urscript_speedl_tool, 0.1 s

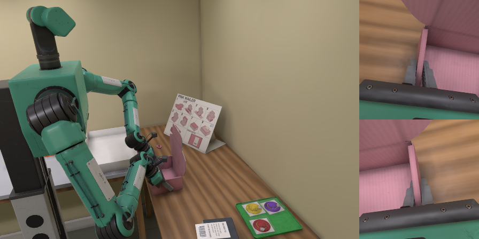R -88 780 1076, 58 80 14, 26 -2 -97, 9. L -144 765 1277, 59 79 15, 26 -1 -97, 13. Base. Camera 807, -2 37 93, 100 5 0

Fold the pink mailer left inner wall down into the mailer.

speedl(in_tool([0.000, 0.000, 0.000, 0.00, 0.00, 0.00]), a=5) # right
rq_move(254) # right
speedl(in_tool([0.000, 0.000, 0.000, 0.00, 0.00, 0.00]), a=5) # left
rq_move(239) # left
set_base([0.000, 0.000, 0.00])
